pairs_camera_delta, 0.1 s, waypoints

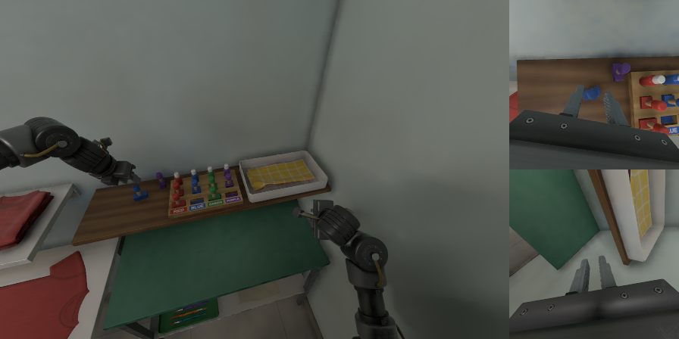R 206 157 670, 4 12 99, 4 -99 12, 18. L -449 38 706, 0 37 93, 100 1 0, 38. Base. Head 0 41. Camera 1645, 0 -75 -66

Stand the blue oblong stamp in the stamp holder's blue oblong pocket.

R: position x=+0 y=+0 z=+0 rotation rx=+0.2 ry=-0.2 rz=-0.1 grip=+1 | L: position x=+0 y=+5 z=+4 rotation rx=+0.0 ry=+0.1 rz=+0.1 | base forward=+0 left=+0 turn_left=+0.0 | head pan=+0.2 tilt=-0.4
